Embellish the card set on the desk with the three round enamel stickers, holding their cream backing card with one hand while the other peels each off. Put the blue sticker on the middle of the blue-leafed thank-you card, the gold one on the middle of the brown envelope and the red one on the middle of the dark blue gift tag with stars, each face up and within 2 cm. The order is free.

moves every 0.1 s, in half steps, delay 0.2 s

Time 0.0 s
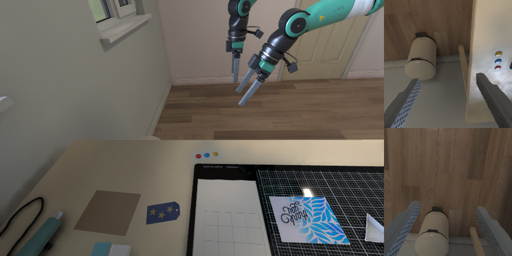C540 R537583435500600500490500400080e576479454 L533582389452588504491500400080e618504381

hold
B501499502
B503497507
B506494513
B509491521
B513488528
B516485535
B520482542
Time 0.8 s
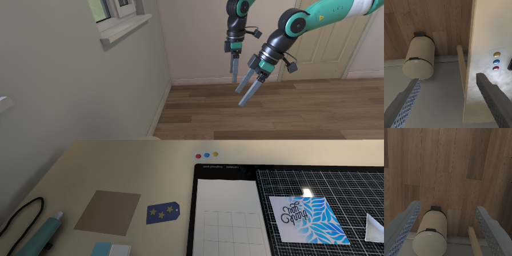C540 R535583434500600500494500400080e573479455 L533582388452588503494500400080e618504383

B522480548
B525478554
B528475559
B531473565
B533471570
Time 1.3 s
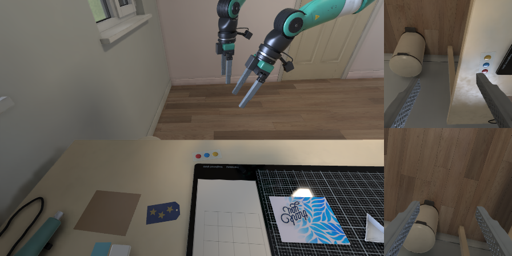C540 R526583431500600500509500400080e561479457 L531582385452588496509500400080e616504393

B535470575
B537468578
B539467581
B540466584
B541465587
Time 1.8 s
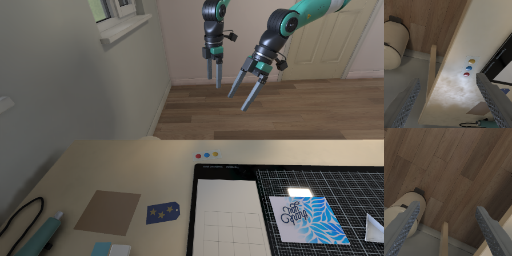C540 R513583422500600500533500406080e539479456 L528582379455588484534500406080e609504408

B542464589
B543464590
B544464591
B544464590
B543464590
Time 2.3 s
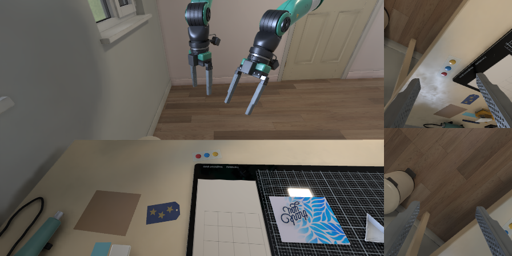C540 R499583408500600500561500420080e514479449 L528582372462588471561500421080e596504423

B542464589
B541465587
B540466585
B539467582
B538468579
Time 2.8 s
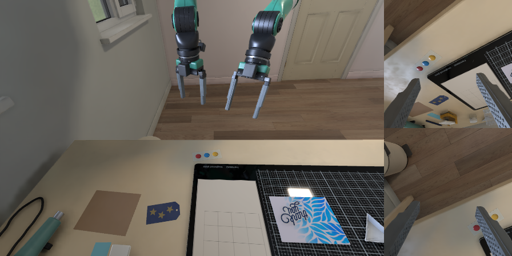C540 R491583390500600500582500443080e493479433 L529582364473588461583500444080e578504434

B536469575
B533471570
B531473565
B528475560
B526477555
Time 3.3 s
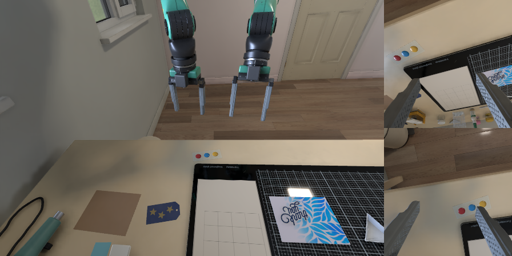C540 R489583372500600500595500468080e479479414 L533582358485588455595500468080e560504439

B522480549
B520482543
B516485536
B511487529
B504491522
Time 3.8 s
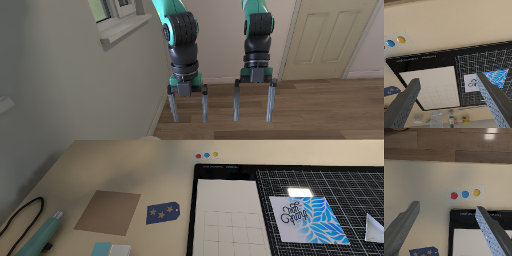C540 R490583360500600500599500486080e472479399 L536582354494588452599500487080e547504439

B500494515
B499497508
hold
hold
R500500500500500500460 L500500500500500500460
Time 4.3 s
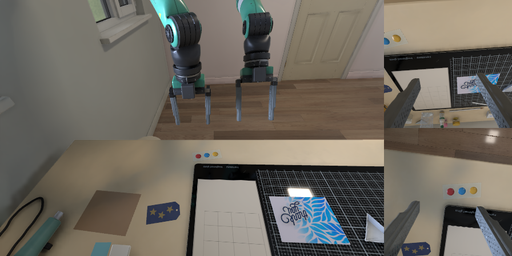C540 R492583358500600500600500494080e471479395 L538582355497588452600500494080e543504440

R500500500500500500460 L495496498498502501460
R501502497499498498460 L488490499496506502460
R505506491495494494460 L479482499495512503460
R508508485491488491473e485522516 L472478498495514503460
R514508478487482486500 L470474497493516503460
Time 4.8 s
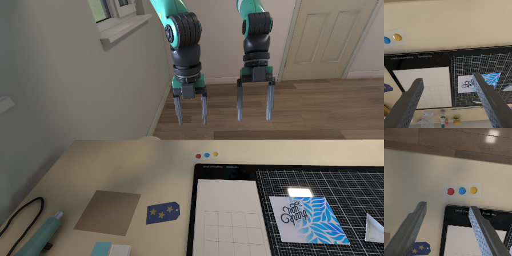C540 R492583357500600500600500494053e471479396 L537582355496587451600500493063e543504441

R516506474482476482500 L468474498493516503465
R516502474479474479500 L469472500491516504500
R514498478477472480500 L468472498491516504500
R512490479473472482500 L468470498491516504500
R511484481472472484500 L469470500490516503500
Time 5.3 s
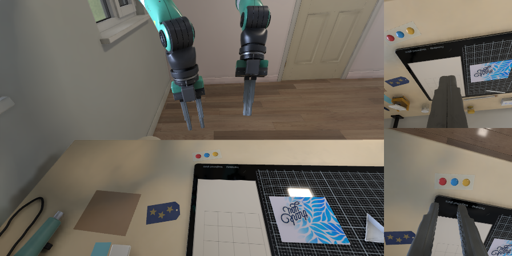C540 R494585353511599491599489508026e465486402 L531576354488585448598502481000e543504444

R506476486471474485500 L467468500490516503500
R506470488471474485500 L468468502490518503500
R503462492469474486500 L468466502491518504500
R502456495468474489500 L469468504491518504500
R499448498466474490500 L468466502490516503500
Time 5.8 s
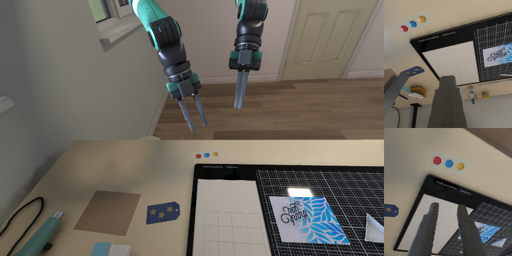C540 R496581349527593475593482532026e457496414 L523569354480580444595502469000e544503447

R499442503465474492500 L468466502490516503500
R496436506463474493500 L469464504488516503500
R495432509463476493500 L470464506488516503500
R493430512466478494500 L472466507490516503500
R493432512467480496500 L473468504490514503500
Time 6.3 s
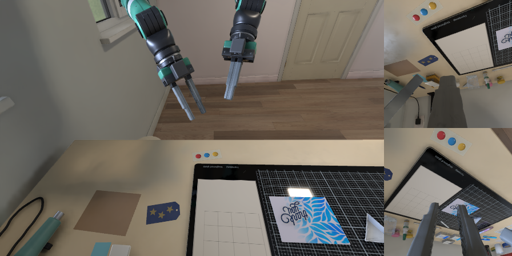C540 R496569349540582459583487554026e450502428 L517562355470575441590502457000e545503450

R494442512472484498500 L478476504492512502500
R496456511479488499500 L482482504495508503500
R498474505488494499500 L490488503
L496494502498502501500
hold
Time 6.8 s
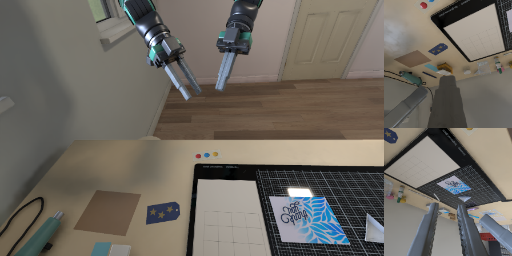C540 R495556352548570448574499567026e445504441 L511556356463571440585500448000e545503453

hold
hold
R500502500 L502502499
R500510500e500510500 L502510499e499510498
R500520500e500522500 L500520500e499522498
R500534500e500536500 L500534500e500536500
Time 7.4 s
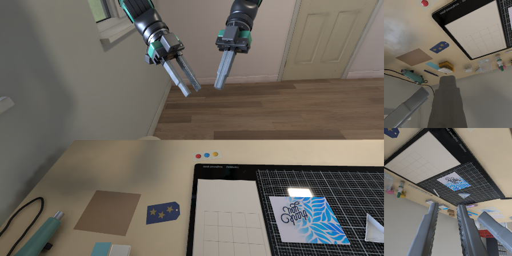C540 R495554352549569447573500568026e444504442 L511555357462570440585500447000e545502453

R500544500e500544500 L500544500e500544500
R500556500e500548500 L500556500e499550498
R500562500e500550500 L500562500e499552498
R500560500e500552500 L500560500e499552498
R500556500e500552500 L500556500e500552500
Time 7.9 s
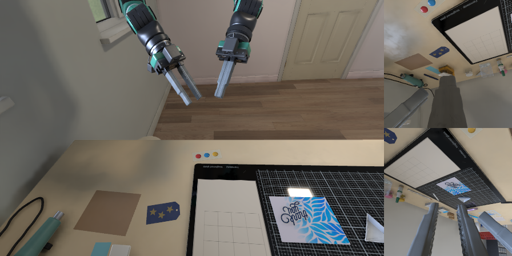C540 R495562352549569447573500568026e444511442 L511563356462570440585500447000e545510453

R500552500e500552500 L500552500e500552500
R500552500e500552500 L500552500e500552500
R500552500e500552500 L500552500e500552500
R500550500e500552500 L500550500e500552500
R500550500e500552500 L500550500e500552500
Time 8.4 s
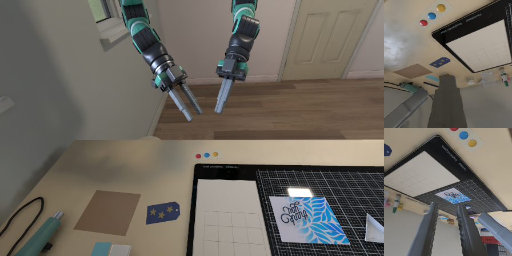C540 R495575352549569447573500568026e444522442 L511575356462570440585500447000e545521453

R500552500e500552500 L500552500e500552500
R500550500e500552500 L500550500e500552500
R500550500e500552500 L500550500e500552500
R500548500e500552500 L500550500e500552500
R500554500e500552500 L500554500e500552500
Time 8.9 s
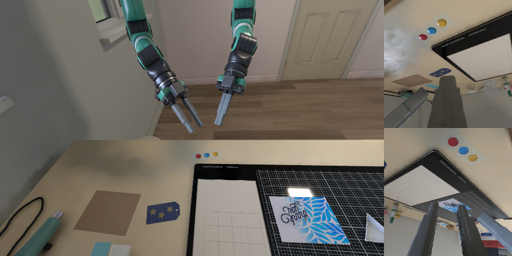C540 R495586352549569447573500568026e444534442 L511587356462570440585500447000e545533453

R500552500e500552500 L500552500e500552500
R500552500e500552500 L500550500e500552500
R500550500e500552500 L500550500e500552500
R500552500e500552500 L500552500e500552500
R500552500e500552500 L500552500e500552500
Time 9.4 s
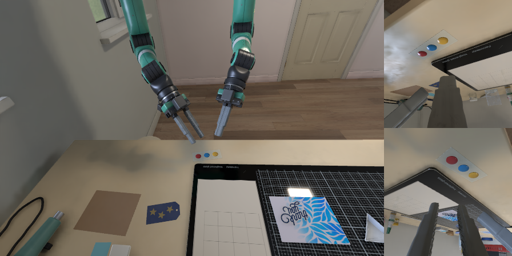C540 R495597352549569447573500568026e444545441 L511598356462570440585500447000e545544453

R500546500e500552500 L500546500e500552500
R500534500e499548503 L500534500e501548502
R500522500e499534503 L500522500e501534502
hold
hold
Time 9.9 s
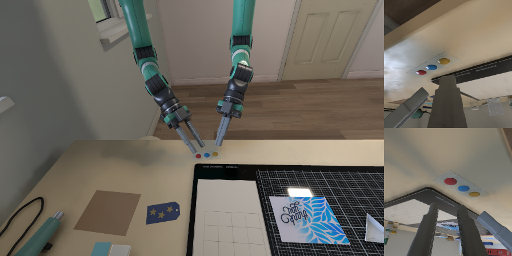C540 R495608352549569447573500568026e444557442 L511609356462570440585500447000e545556453

hold
R498520501504500505500 L498520501504500498500
R499536503509500509500 L498534501507500497500
R499540503 L500538500507500497500
R499530503 L502530499
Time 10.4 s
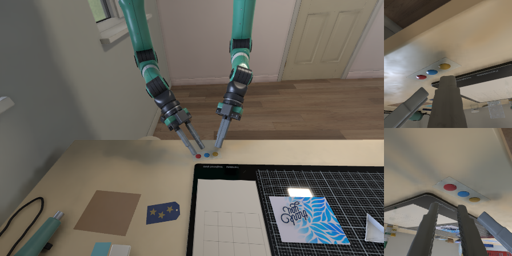C540 R495611352548570448573500568026e444559441 L511611357463571440585500447000e545558453

R498522501 L501522502
R500516500 L499518503
L500512500
R500506500
hold
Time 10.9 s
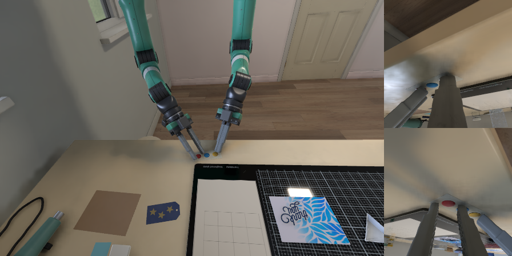C540 R495616352546573450573500568026e445559439 L511616356464572441585500447000e545558451

hold
R500506500501500502487
hold
hold
hold
hold
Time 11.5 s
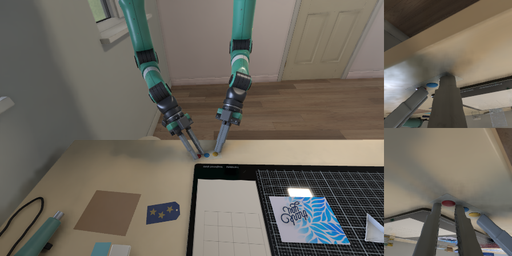C540 R495616352546573449573500568019e445559439 L511616356463572441585500447000e545558451

R498506501503500501492
hold
hold
R498506501500500500500
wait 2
R498498501
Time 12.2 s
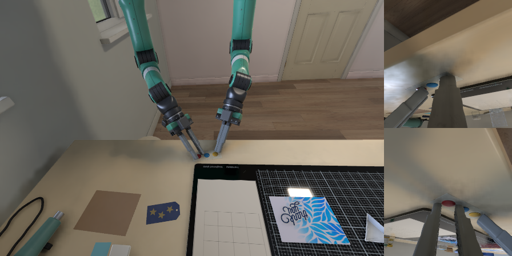C540 R495616352547573450573500568019e445559439 L511616356463572441585500447000e545558451

R497490499501502502500
R489476486500506500500
R479462466496514497500
R464460435496524495500
R452466410496534497500
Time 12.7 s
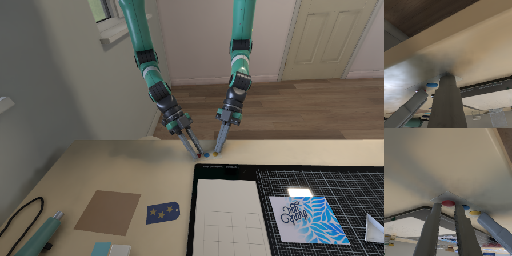C540 R494615352546573449574500567019e445559439 L511616356463572441585500447000e545558451

R442478393497540499500
R438486386497542499500
R436496386498540501500
R436502386498540501500
R437512388501538502500
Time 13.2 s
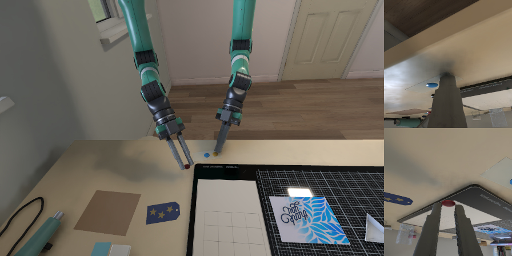C540 R484608333534571438588499548019e447557430 L511616356463572441585500447000e545558451

R439520392504536503500
R450532411505528502500
R463538433506520504500
R480538463505512502500
R490528485
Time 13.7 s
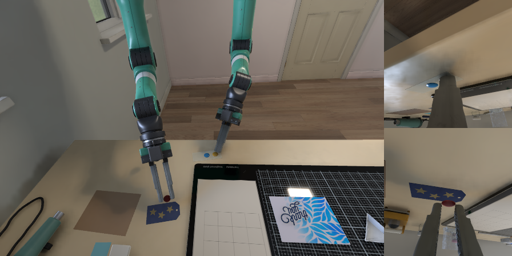C540 R471611309516571432597500522019e450550409 L511616356463572441585500447000e545558451

R497516499
hold
hold
R501504502500500500510
R501504502500500500507
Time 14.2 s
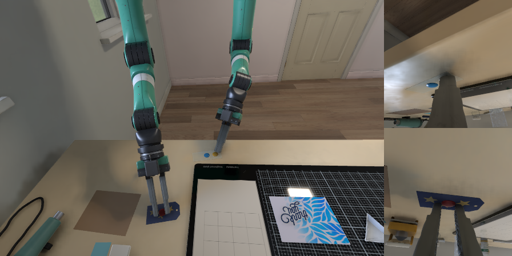C540 R468616304512573432599500517019e451544400 L511616356463572441585500447000e545558451

hold
hold
R501502502
R502496504
R506488504
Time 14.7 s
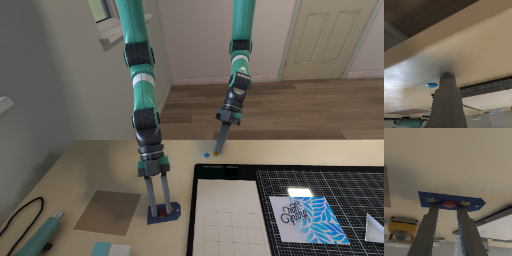C540 R468616304512573432599500517026e451544400 L511616356463572441585500447000e545558451

R518488505
R529494504
R524508504
R514514502
R504514500
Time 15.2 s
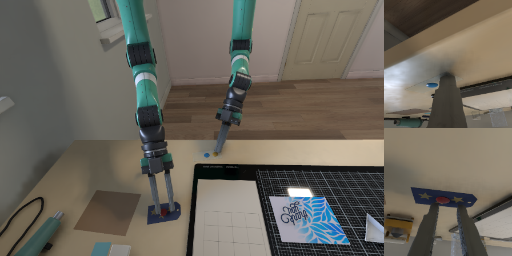C540 R471615305512573433599500517026e452545402 L511616356463572441585500447000e545558451

hold
hold
hold
R499500503 L499502503
R500490504504498498500 L498490501
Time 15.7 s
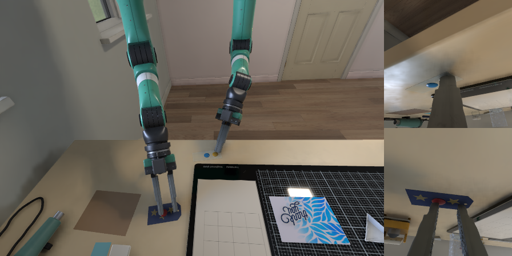C540 R472615305511572432599501517026e453544401 L511616356463572441585500447000e545558451

R506474517502494499500 L490482498
R513462531497488499475 L479474493501502497526
R527464560495480498500 L463480487500506500500
R536472585495472498500 L450486484500508500500
R544482601495464498500 L452496483
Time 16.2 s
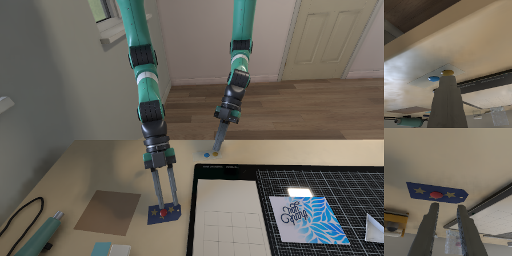C540 R474611308514572433598500521026e452548405 L508613356464573442585500447006e545558450

R547490606497460499500 L461500488500504500500
R547498606497460499500 L477504493
R549504605499460498500 L489502496500502500500
R546510604499460498500
R542516597499460498500
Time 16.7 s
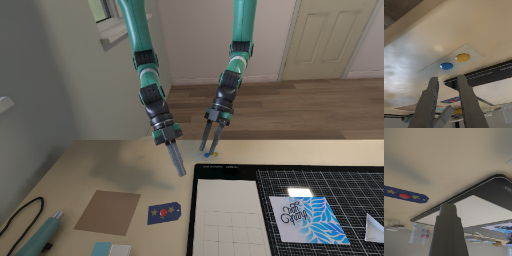C540 R483608330532570437589501546000e448557426 L500612353461573444583500444026e545559444

R534524579499466498500
R526526559500474500500
R516520532
hold
R502504504502498499500
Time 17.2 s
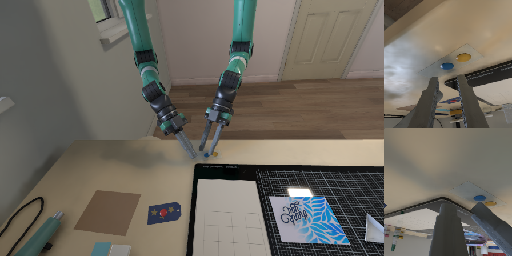C540 R491612348547570447575501567000e445559438 L500612353461573444582500443026e545559444

hold
hold
R499508498504500503500 L500506500
R499514498505500506500 L500512500
R499520498 L501516497
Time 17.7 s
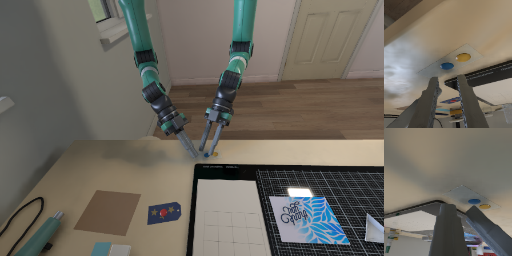C540 R492613349548570448573500568000e445559439 L500612353461573444582500443026e545559444

R501520497 L501518497
R500520500 L500516500
R500516500 L500514500
L500508500
R498512501503500501500
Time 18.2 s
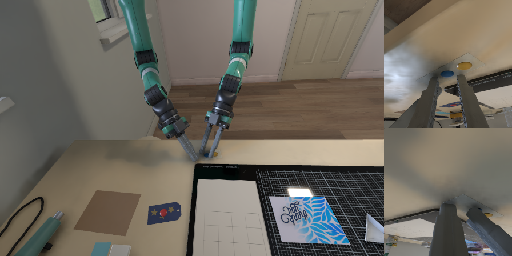C540 R492616349547572449573500568000e446559437 L500616353461573444582500443026e544559443

hold
hold
hold
L500504500502500499488
hold
hold
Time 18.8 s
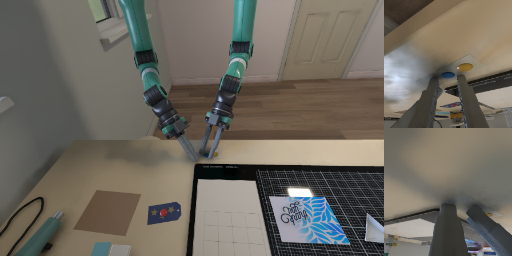C540 R492616348547572449573500568000e445559437 L500616353461573444582500443026e545559443

hold
L501504502500500500492
hold
hold
hold
L500498500
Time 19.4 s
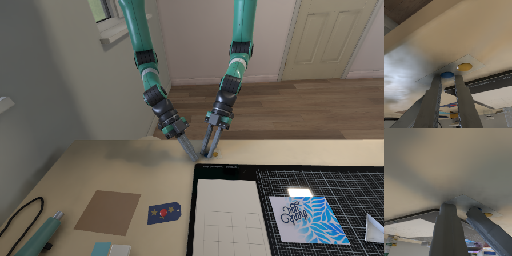C540 R492616348547572450573500568000e445559437 L500616353461573444582500443018e545559443

L502490499502498499500
L515476486500492500500
L532464469496484502500
L557462444495474503500
L575466426495466503500
L589474413496462502500
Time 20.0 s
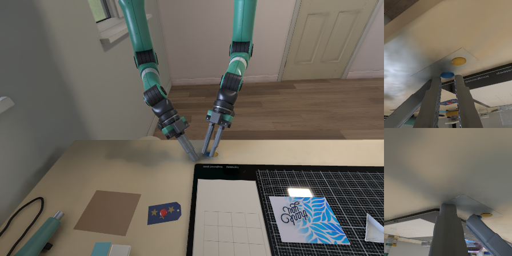C540 R492616348547572450573500568000e445559437 L502613351463573442585500447018e544559443

L594482410497462499500
L595486407497462499500
L595490407499464498500
L595494407500466500500
L595498407500466500500
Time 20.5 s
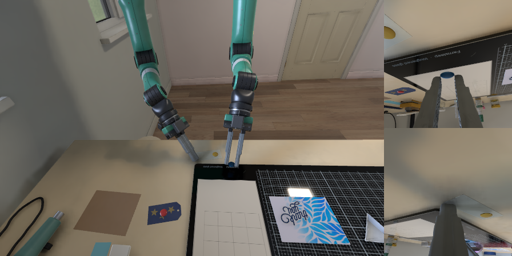C540 R492616348547572450573500568000e445559437 L521607333479571432596500470018e542559434

L595500407500468500500
L594504410501470497500
L593510408504472498500
L591518412504474498500
L577526425506478499500
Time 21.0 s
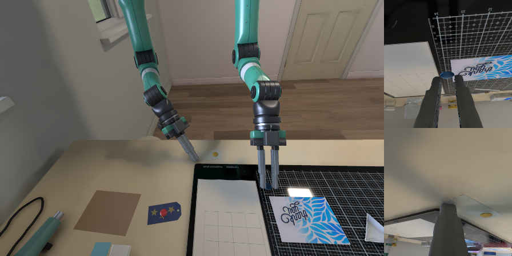C540 R492616348547572450573500568000e445559437 L541607312495571429600501495018e543556416

L560534444506484499500
L534532468504490500500
L514526487
L501516497
L498508501
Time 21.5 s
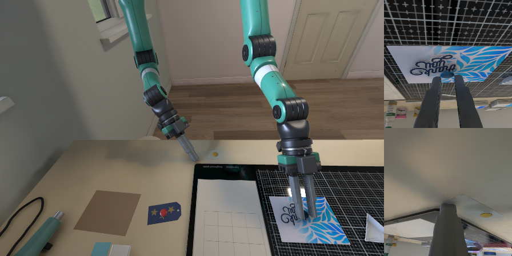C540 R492616348547572450573500568000e445559437 L557612297506573432600500510018e547546396

hold
hold
L500500500500500500500
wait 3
L498500501500500500510
L500500500500500500507
hold
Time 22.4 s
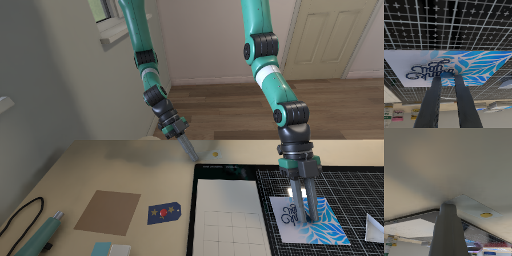C540 R492616348547572450573500568000e445559437 L558614296507573432599500510018e547545394

hold
L498498501
L496492502
L487488502
L477490498
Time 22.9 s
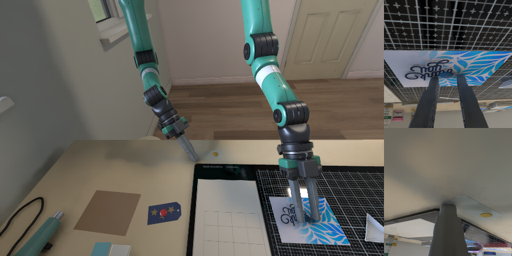C540 R492616348547572450573500568000e445559437 L558613296507573432599500510025e547545394

L470500499502500499500
L479510497
L489516501
hold
L499510503
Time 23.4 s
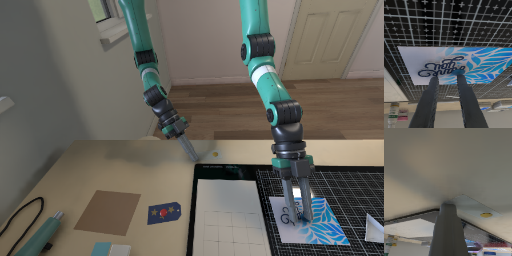C540 R492616348547572450573500568000e445559437 L553613296507573432599500511025e545545395

hold
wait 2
R499500503 L500500504
R501490502 L498490505
R504482505 L485476520499506503500
R510476506 L472464538496512502500
